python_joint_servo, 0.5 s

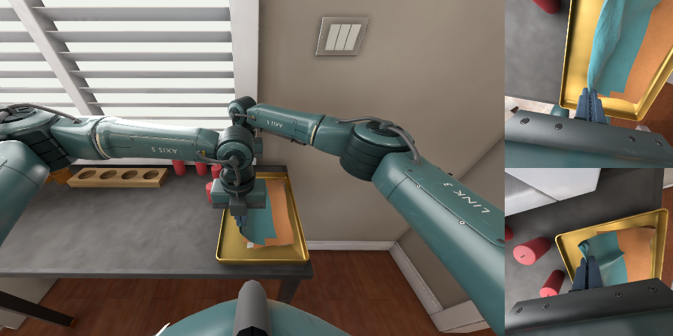R joints 92 -1 -91 53 -88 90 -126, 555 24 75, 0 0 -100, -1 -100 0, 2. L joints 99 22 -96 112 -84 84 -91, 364 27 76, 0 -1 -100, -1 -100 1, 2. Torso joints 255. Base. Head 0 38. Camera 116 0 436, 79 0 -62, 0 -100 0
right.servo_j([1.609, -0.014, -1.595, 0.922, -1.531, 1.573, -2.193])
right.gripper.move(0.002)
left.servo_j([1.723, 0.384, -1.681, 1.960, -1.460, 1.462, -1.589])
left.gripper.move(0.002)
torso.move(0.255)
base.move(0.000, 0.000, 0.000)
head.move(0.000, 0.664)

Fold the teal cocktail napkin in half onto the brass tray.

right.servo_j([1.567, -0.064, -1.614, 0.845, -1.550, 1.534, -2.219])
right.gripper.move(0.000)
left.servo_j([1.679, 0.411, -1.720, 1.966, -1.520, 1.429, -1.609])
head.move(-0.003, 0.665)
